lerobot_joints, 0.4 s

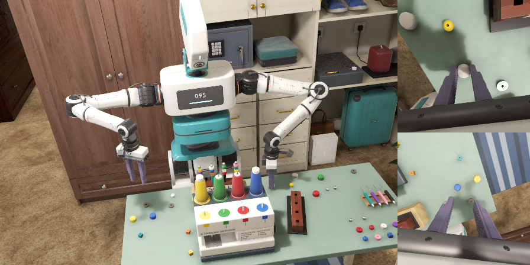R joints 119 76 -120 130 -86 84 -97, 336 -312 232, 0 0 -100, -50 -86 0, 44. L joints 71 73 -119 132 -129 61 -35, 251 295 23, 1 0 -100, 96 -27 0, 28. Torso joints 396. Base. Camera 1663 -105 1270, -84 5 -54, 11 99 -9
{"right_j1.pos": 119.0, "right_j2.pos": 75.6, "right_j3.pos": -119.5, "right_j4.pos": 130.0, "right_j5.pos": -85.6, "right_j6.pos": 84.5, "right_j7.pos": -97.3, "right_grip.pos": 34, "left_j1.pos": 71.2, "left_j2.pos": 72.9, "left_j3.pos": -118.7, "left_j4.pos": 131.6, "left_j5.pos": -129.3, "left_j6.pos": 61.4, "left_j7.pos": -35.2, "left_grip.pos": 22, "t1.pos": 396.2, "forward.pos": 0.0, "left.pos": 0.0, "turn_left.pos": 0.0}

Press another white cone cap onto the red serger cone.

{"right_j1.pos": 119.0, "right_j2.pos": 75.6, "right_j3.pos": -119.5, "right_j4.pos": 130.0, "right_j5.pos": -85.6, "right_j6.pos": 84.5, "right_j7.pos": -97.3, "right_grip.pos": 34, "left_j1.pos": 80.3, "left_j2.pos": 72.4, "left_j3.pos": -110.3, "left_j4.pos": 137.6, "left_j5.pos": -114.8, "left_j6.pos": 72.9, "left_j7.pos": -36.3, "left_grip.pos": 15, "t1.pos": 396.2, "forward.pos": 0.0, "left.pos": 0.0, "turn_left.pos": 0.0}
